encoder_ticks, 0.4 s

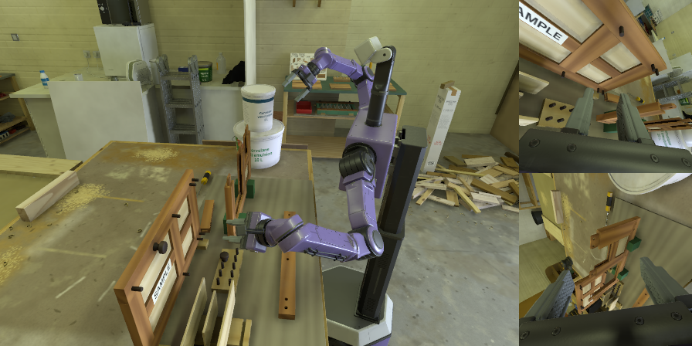R joints 151 58 75 116 101 74 89, 436 -105 459, 52 52 -67, -49 -46 -74, 94. L joints 144 124 85 84 74 102 -35, 340 697 292, 88 -20 -43, 13 -77 63, 35. Torso joints 786. Base. Camera 8 1265 866, 34 -79 -51, -92 -40 0
3769,2709,2896,3373,3196,2892,3056,94,3683,3459,3011,3008,2895,3205,1645,35,786,0,0,2048

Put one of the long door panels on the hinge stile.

3768,2709,2896,3373,3196,2892,3056,94,3624,3454,3024,3057,2753,3177,1870,35,786,0,0,2048
